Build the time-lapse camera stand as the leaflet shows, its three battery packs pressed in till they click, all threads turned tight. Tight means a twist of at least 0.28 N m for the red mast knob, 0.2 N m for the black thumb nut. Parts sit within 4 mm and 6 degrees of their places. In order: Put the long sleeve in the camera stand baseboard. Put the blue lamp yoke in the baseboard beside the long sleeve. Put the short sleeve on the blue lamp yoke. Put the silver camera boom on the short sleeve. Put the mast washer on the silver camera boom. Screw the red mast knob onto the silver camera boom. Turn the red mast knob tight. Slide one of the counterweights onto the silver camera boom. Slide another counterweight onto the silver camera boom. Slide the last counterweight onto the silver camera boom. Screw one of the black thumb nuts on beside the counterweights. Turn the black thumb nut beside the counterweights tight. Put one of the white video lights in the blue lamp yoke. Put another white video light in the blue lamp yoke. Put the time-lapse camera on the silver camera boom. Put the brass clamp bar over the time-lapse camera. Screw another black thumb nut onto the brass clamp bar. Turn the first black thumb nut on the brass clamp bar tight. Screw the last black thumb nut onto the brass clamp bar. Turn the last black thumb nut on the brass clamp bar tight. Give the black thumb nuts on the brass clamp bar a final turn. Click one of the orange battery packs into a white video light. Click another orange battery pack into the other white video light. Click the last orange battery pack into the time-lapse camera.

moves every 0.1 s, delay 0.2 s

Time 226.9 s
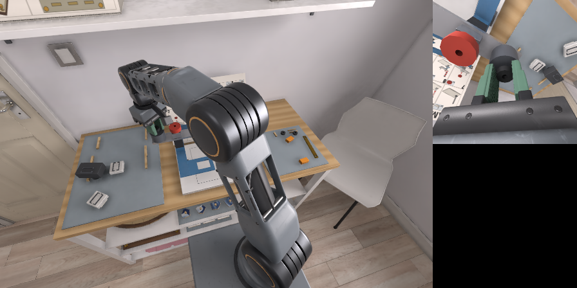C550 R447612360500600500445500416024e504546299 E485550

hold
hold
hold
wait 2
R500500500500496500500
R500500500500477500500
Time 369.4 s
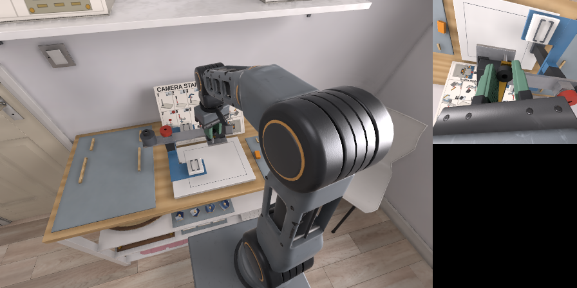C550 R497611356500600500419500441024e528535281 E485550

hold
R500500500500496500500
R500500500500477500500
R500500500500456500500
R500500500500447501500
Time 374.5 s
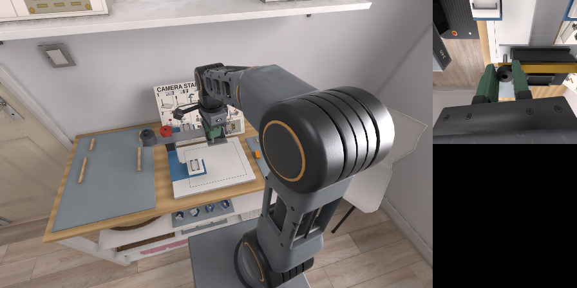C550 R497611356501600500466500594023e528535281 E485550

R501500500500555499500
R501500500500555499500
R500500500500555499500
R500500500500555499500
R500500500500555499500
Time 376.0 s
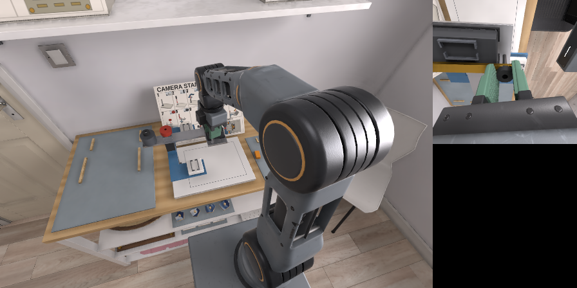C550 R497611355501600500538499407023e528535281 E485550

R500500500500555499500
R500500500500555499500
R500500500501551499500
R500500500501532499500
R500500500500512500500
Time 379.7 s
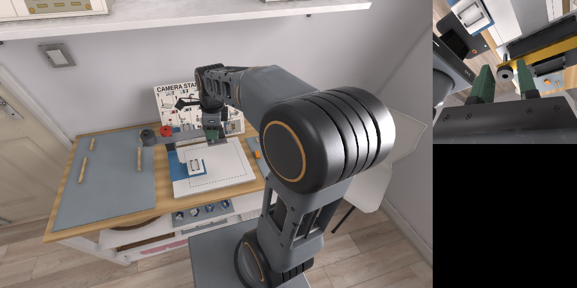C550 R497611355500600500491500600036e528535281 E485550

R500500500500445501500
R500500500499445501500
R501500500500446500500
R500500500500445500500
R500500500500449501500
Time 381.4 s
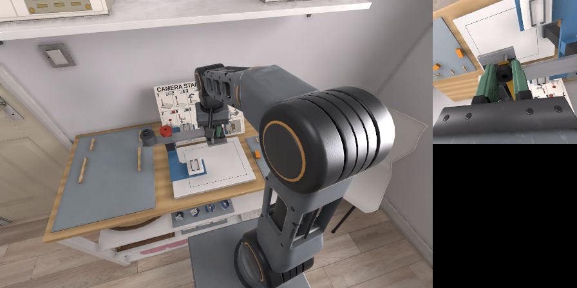C550 R497611356500600500401500485023e528535281 E485550

R500500500500550499500
R500500500500555499500
R500500500500555499490
R500500500500555499500
R500500500500555499500
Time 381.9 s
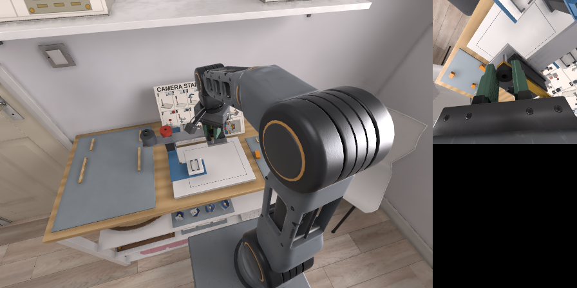C550 R497611355500600500412500548023e528535281 E485550

R500500500500555499500
R500500500500555499500
R500500500500555499500
R500500500500555499500
R500500500500555499500
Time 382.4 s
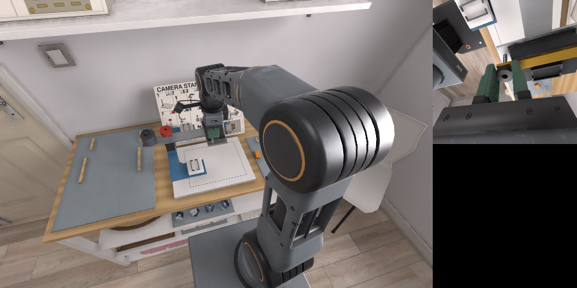C550 R497611355500600500496500600022e528535281 E485550

R500500500500555499500
R500500500500555499500
R500500500500555499500
R500500500500555499500
R500500500500555498500
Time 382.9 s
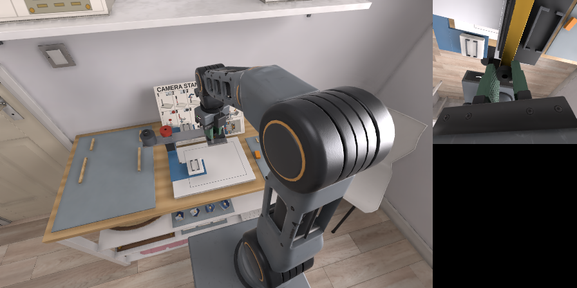C550 R497612355500600499584500554022e528535281 E485550

R500500500500555498500
R500500500501555498500
R500500500501555499500
R500500500500555499500
R500500500500555499500
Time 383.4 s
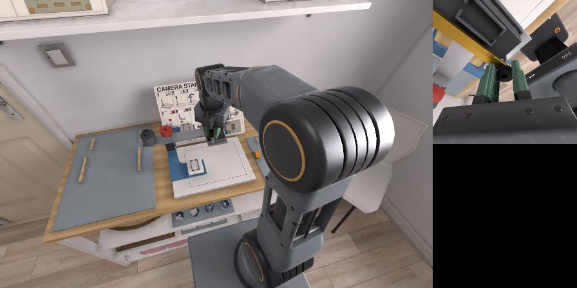C550 R497612355500600500590500456022e528535281 E485550

R501500500500555499500
R501500500500555499500
R501500500500555499500
R501500500500555499500
R501500500500555499500
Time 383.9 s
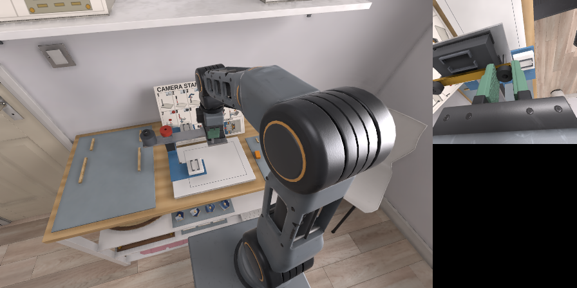C550 R497612355500600500508500400022e528535281 E485550

R501500500500555499500
R500500500500543499500
R500500500500521499500
hold
hold
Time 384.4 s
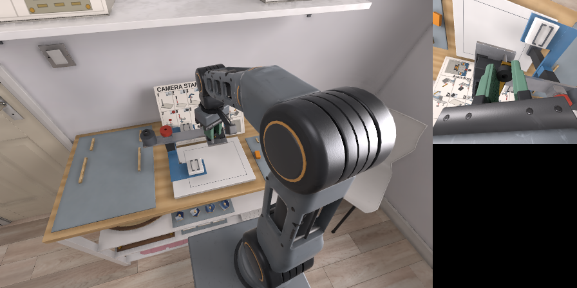C550 R497612355500600500422500437022e528535281 E485550

R500500500500500499514
hold
hold
hold
hold
hold
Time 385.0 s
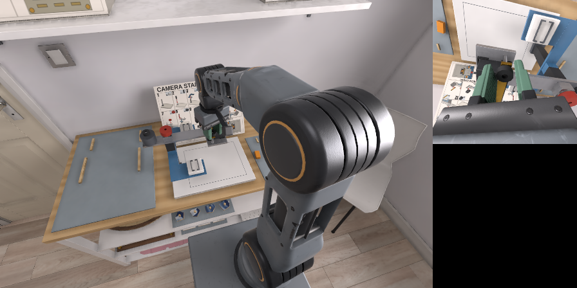C550 R497612355500600500419500441035e528535281 E485550

R501500500500496500500
R501500500500476500500
R500500500499455501500
R500500500499446501500
R500500500500444501500
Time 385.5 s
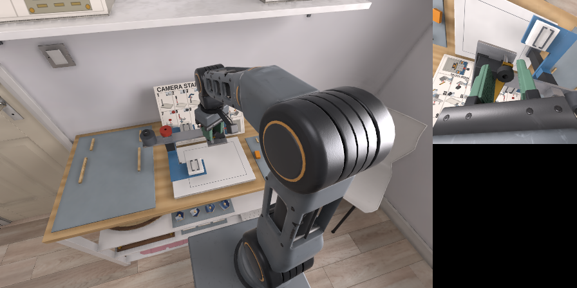C550 R497612355501600500436501423036e528535281 E485550

R500499500500444501500
R500499500500444500500
R500500500500443500500
R500500500500443501500
R500500500500444501500
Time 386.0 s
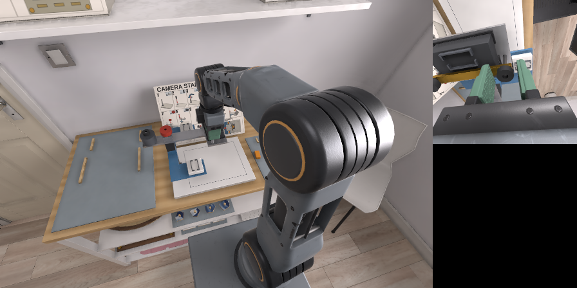C550 R497612355501600500535500406036e528535281 E485550

R500500500500444500500
R500500500499444500500
R500500500499443501500
R500500500500443501500
R500500500500444501500
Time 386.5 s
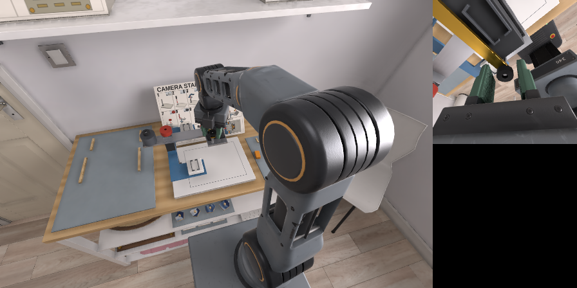C550 R497612355501600500599499485036e528535281 E485550

R500500500500444500500
R500500501500443500500
R500500500500443501500
R500500500499444501500
R500500500500444500500
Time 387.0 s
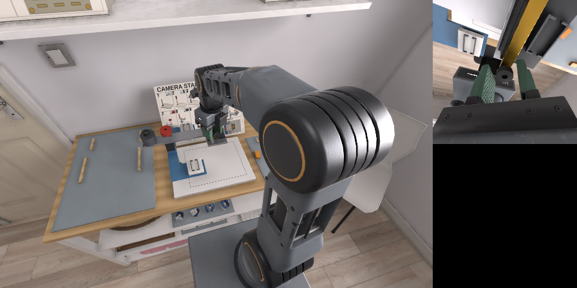C550 R497612355500600500561500579036e528535281 E485550

R500500500500443500500
R500500499500443501500
R501500500500444501500
R501500500500444500500
R500500500500448500500
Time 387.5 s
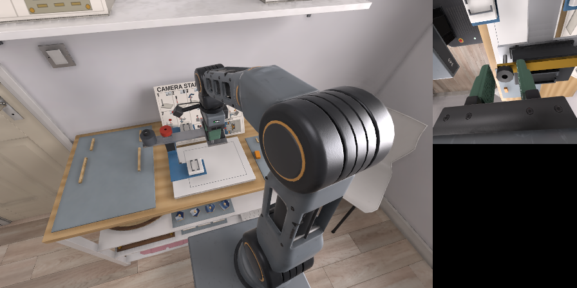C550 R497612355500600500460500592036e528535281 E485550

R499500500500467500500
R500500500500488500500
hold
hold
R500500500500500500479
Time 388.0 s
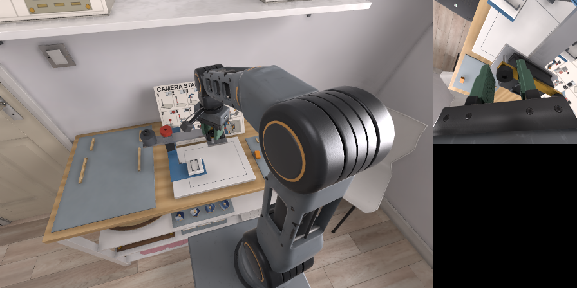C550 R497612355501600500415501552036e528535281 E485550

hold
hold
hold
hold
hold
R500500500500504500500
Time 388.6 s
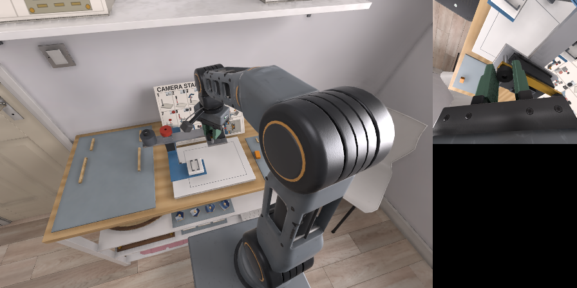C550 R497612355501600500415501552024e528535281 E485550

R500500500500524500500
R500500500500545500500
R500500501500555500500
R500500501500556499500
R500500500501556499500
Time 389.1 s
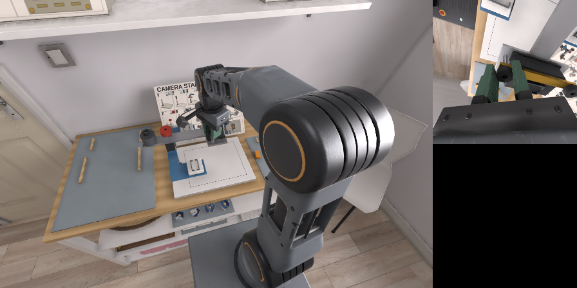C550 R497612355501600500438500578024e528535281 E485550

R500500500501557499500
R500500500500557500500
R500500500500557500500
R500500500500557499500
R500500500500552499500
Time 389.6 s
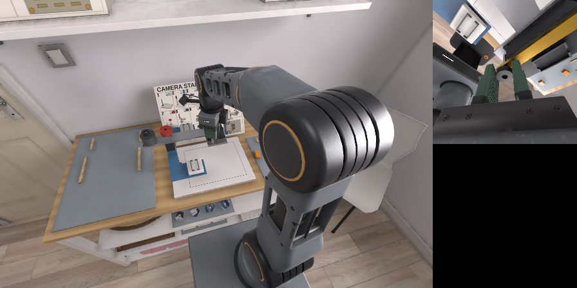C550 R497612355500600500538500593024e528535281 E485550

R500500500500533499500
hold
R500500500501502500500
hold
hold
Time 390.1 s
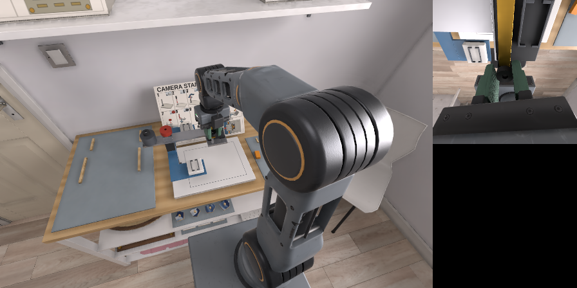C550 R497612355500600499589500545024e527535281 E485550

R500500500500524499500
R500500500500544499500
R500500500500533499500
R500500500500513500500
hold
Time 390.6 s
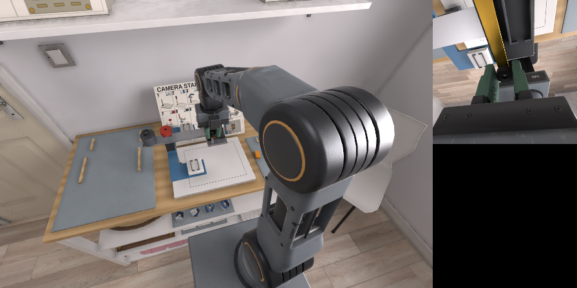C550 R497612355500600500599500514024e528535281 E485550

hold
R500500500500524500500
R500500500500544499500
R500500500500533499500
R500500500500513500490
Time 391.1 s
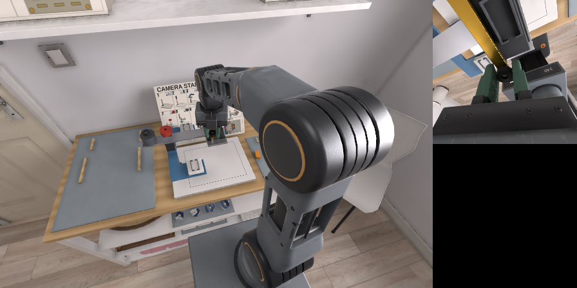C550 R497612355500600500599500488023e528535281 E485550

hold
hold
hold
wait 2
R500500501500524499500
R500500501501545499500
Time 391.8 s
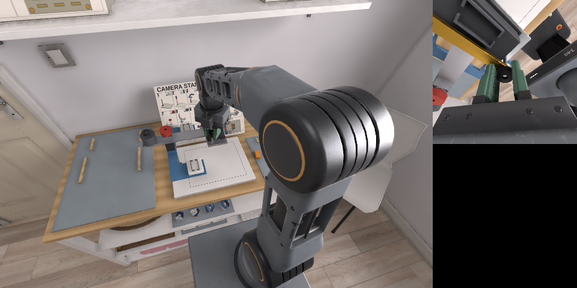C550 R497612355500600500592500460022e528535281 E485550

R500500501501534499500
R499500500500514500490
R499500500500504500490
R499500501500501500490
hold
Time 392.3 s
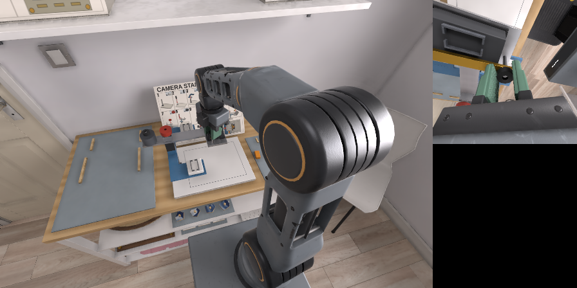C550 R497612355501600500567499426024e527535281 E485550

hold
hold
hold
R499500500500500500512
hold
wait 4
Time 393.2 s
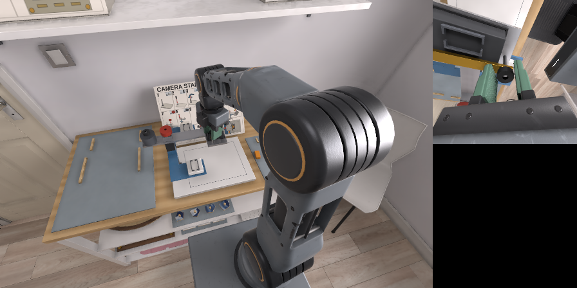C550 R497612355501600500566500425033e528535281 E485550

R500497500
R500492500
R500485501500498500500
R499480503500494500500
R499482506500486500500
R498488509500477500500
